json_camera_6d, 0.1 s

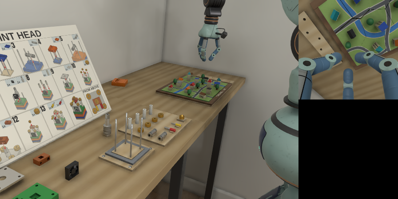R 259 -192 1262, -7 93 36, -100 -6 -3, 26, tips 0 -21 147, 18 11 147, -18 10 146. Base. Camera 380, 7 -93 -36
{"arm": {"position": [0.259, -0.192, 1.262], "rotation": [0.009, 0.360, -0.933, -0.998, -0.061, -0.034], "gripper": 0.026, "thumb": [0.000, -0.021, 0.147], "index": [0.018, 0.011, 0.147], "middle": [-0.018, 0.010, 0.146]}, "base": [0.000, 0.000, 0.000]}

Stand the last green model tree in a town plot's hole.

{"arm": {"position": [0.263, -0.221, 1.246], "rotation": [0.342, 0.359, -0.869, -0.937, 0.063, -0.343], "gripper": 0.026, "thumb": [0.000, -0.021, 0.147], "index": [0.018, 0.011, 0.147], "middle": [-0.018, 0.010, 0.146]}, "base": [0.000, 0.000, 0.000]}
